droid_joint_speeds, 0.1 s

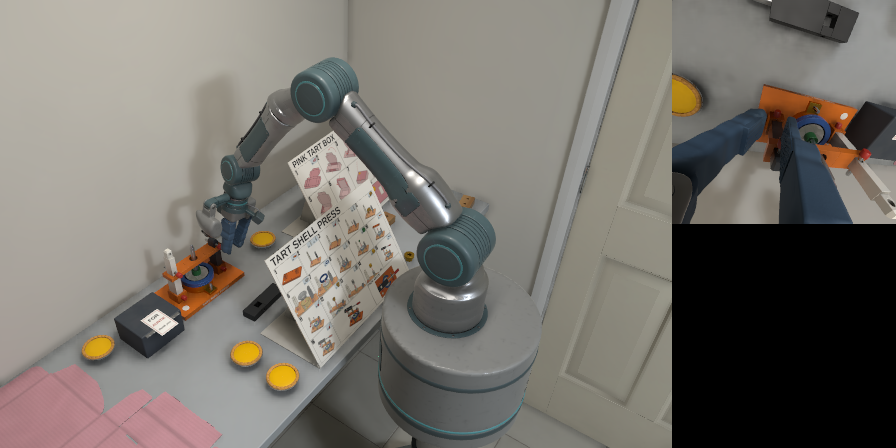R joints 17 46 96 20 30 -14, 637 -145 117, 20 12 -97, 33 93 18, 24. Torso joints 310. Base. Camera -8 939 1119, 24 -76 -60, -96 -30 0

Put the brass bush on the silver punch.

[0.06, -0.13, 0.18, 0.05, -0.02, -0.16, 0.49, 0.000, 0.000, 0.000, 0.00]
